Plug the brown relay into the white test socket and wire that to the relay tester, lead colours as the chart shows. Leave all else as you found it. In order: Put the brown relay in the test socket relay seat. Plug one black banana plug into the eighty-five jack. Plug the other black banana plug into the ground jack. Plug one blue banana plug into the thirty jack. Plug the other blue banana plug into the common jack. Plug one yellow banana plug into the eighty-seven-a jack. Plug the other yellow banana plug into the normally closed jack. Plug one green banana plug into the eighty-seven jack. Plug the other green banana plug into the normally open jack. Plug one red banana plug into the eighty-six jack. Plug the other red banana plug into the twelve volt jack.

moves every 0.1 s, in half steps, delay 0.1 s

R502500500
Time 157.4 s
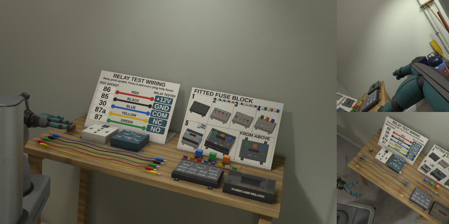C516 R422613574585512551552491415080t513490603i518589604m503590605e349565514

Rm500499500
Ri498500500m500484499
Ri496500500m500463488
Ri496500500m501453468
Ri497500500m502464463
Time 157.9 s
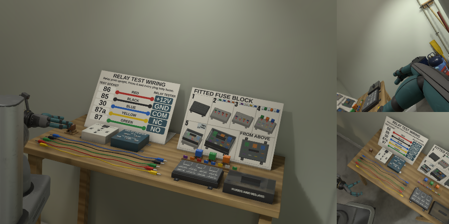C516 R422613574585512551552491415073t513490603i515589604m503562599e349565514

Rm501484473
Rm501496488
Rm500499494
Rm500500496
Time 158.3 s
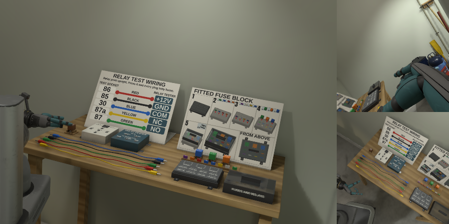C516 R422613574585512551552491415061t513490603i513589604m505537566e349565514

Rm500500497 B502500495
B509500482
B517500465
B525499450
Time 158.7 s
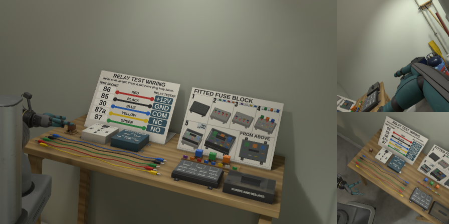C516 R425613574587512548549492413061t513489603i513589604m505537563e349565516

B530499439
R503500503 B533498432
B533498431
B531499437
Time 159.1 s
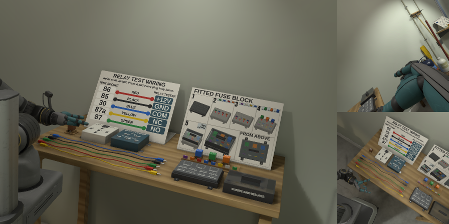C516 R439613581594512531532491406061t513489603i513589604m505537562e354565536

B526499447
B518500461
B510500479
hold
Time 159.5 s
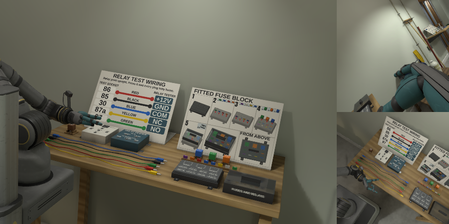C516 R451613585598512518519491402061t513489603i513589604m505537562e361565553

hold
hold
hold
hold
R501498502
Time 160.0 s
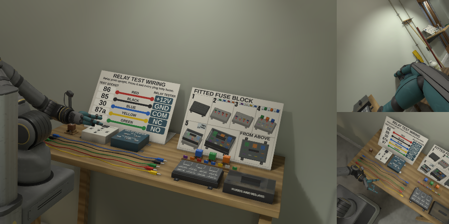C516 R451613585598512518519491402061t513489603i513589604m505537562e361565554

R501492511502496500500
R499482527506490501500
R494470546509482504500
R489454565513476505500
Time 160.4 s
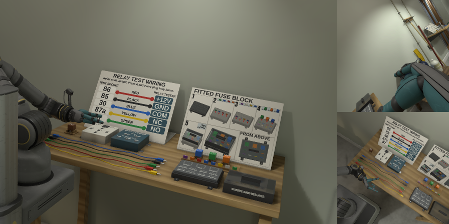C516 R450611588597512521522493403061t513489603i513589604m505537562e361564553

R484436580515470508500
R475422591518464509500
R464412592519462513500
R453406587519460515500
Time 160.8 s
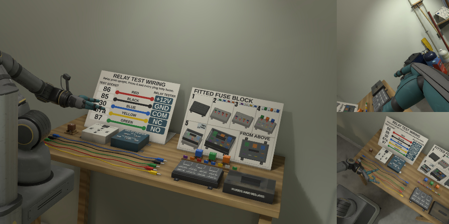C516 R446600602591515540539504408061t513489603i513589604m505537562e365559546

R446404581515460520500
R444404574512462524500e560462443
R443408568510462527500e574462453
R449412563505462530500e583462465
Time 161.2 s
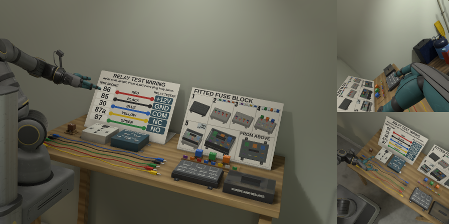C516 R436584617577521561558518421061t513489603i513589604m505537562e373552536

R456420561500462531500e588466479
R464430561495462530500e590472496
R472444563489464526500e587478514
R477458566484464523500e581484531
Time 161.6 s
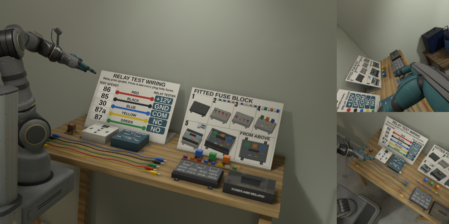C516 R427571627556534576570530435061t513489603i513589604m505537562e388546531

R480474569479466519500e569490546
R477488573476468514500e555498559
R473502574473470508500
R467512574473470501500
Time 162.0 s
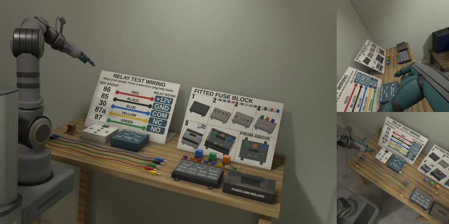C516 R423567640536550579578531445061t513489603i513589604m505537562e401544539

R462516569472472497500e507512570
R455520565473474493500e491516566
R448520557476476490500e476518560
R446520550479478486500e472518553
